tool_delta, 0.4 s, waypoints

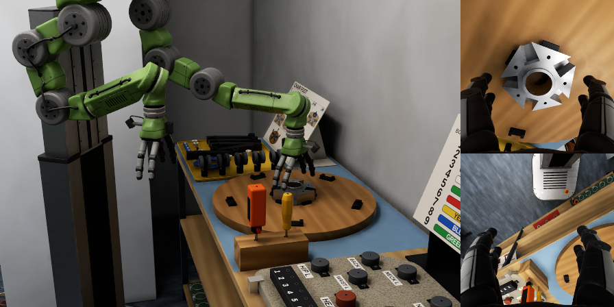R -213 552 1536, 0 100 0, 32 0 95, 126, tips 18 -74 147, 18 74 147, -18 74 147, -18 -74 147. L 207 689 1783, 1 100 -1, -66 0 -75, 126, tips 18 82 142, 18 -81 143, -18 -82 142, -18 82 142. Base. Camera 782, 0 32 95, 100 1 0

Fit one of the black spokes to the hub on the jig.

R500500500500500500500 L496498494500500502500t500495503i500503502m500503502r500497502 B500500500
